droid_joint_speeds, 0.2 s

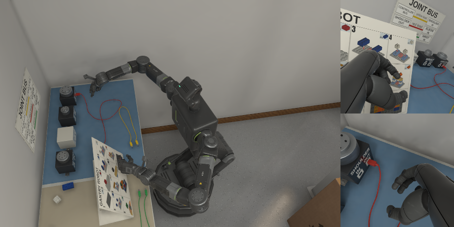R joints 83 78 -76 90 -122 84 -55, 494 -579 117, 48 14 -87, -20 -95 -26, 32, tips 15 23 124, 23 70 125, 6 70 125, -10 40 66, -22 40 60. L joints 101 54 -110 115 -107 1 -100, 466 29 187, -12 -88 -45, -96 23 -18, 15, tips 15 -26 124, 15 -68 125, 6 -44 74, -10 -40 66, -21 -39 59. Torso joints 278. Base. Camera 606 848 1652, -28 -54 -79, -90 43 3

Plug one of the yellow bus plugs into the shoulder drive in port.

[0.02, 0.05, 0.05, 0.19, 0.18, 0.02, -0.24, 0.66, 0.000, 0.000, 0.000, 0.000, 0.000, 0.000, 0.000, 0.000, 0.000, 0.000, 0.000, 0.000, 0.000, 0.000, 0.000, -0.71, 0.01, 1.00, 0.05, -0.29, 0.79, 0.78, 0.84, 0.000, 0.000, 0.000, 0.000, 0.000, 0.000, 0.000, 0.000, 0.000, 0.000, 0.000, 0.000, 0.000, 0.000, 0.000, 0.000, 0.000, 0.000, 0.00]
